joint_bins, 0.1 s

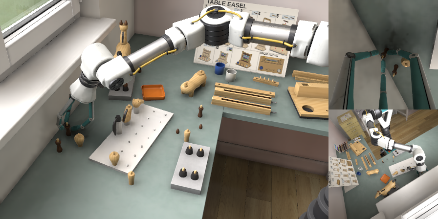R joints 97 15 -107 64 77 -56 -70, 872 -65 785, 43 5 -90, -55 81 -21, 30, tips 0 -22 200, 18 10 199, -19 11 200. Torso joints 248. Base. Camera 366 727 1535, 17 -78 -60, -97 -25 5

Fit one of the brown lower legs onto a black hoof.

127 127 127 127 128 130 128 44 128 128 128 128 128 128 128 128 128 128 128 128 128
